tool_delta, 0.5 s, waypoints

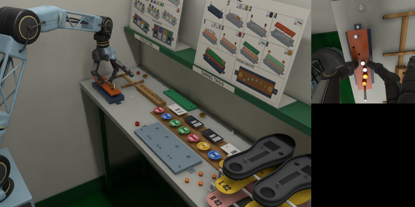R -255 708 1452, 0 100 0, 92 0 38, 23, tips 0 -25 176, 30 125 157, 0 21 178, -30 125 157. Base. Camera 783, 0 51 86, 100 1 0

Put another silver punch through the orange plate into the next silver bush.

R489511462500500494498t500501500i500501499m500500500r500499501
